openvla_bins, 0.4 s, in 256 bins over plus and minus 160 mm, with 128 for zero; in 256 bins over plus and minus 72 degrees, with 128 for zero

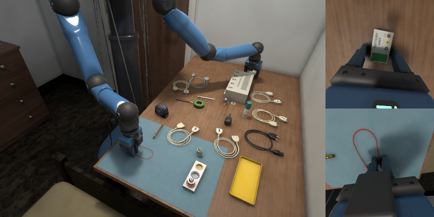R -126 186 842, 0 77 63, -45 57 -69, 16. L 608 -234 1352, 22 56 80, 77 41 -49, 68. Base. Camera 692, 0 -77 -64

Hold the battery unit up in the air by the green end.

128 128 128 128 128 128 0 128 128 128 128 128 128 91 128 128 128
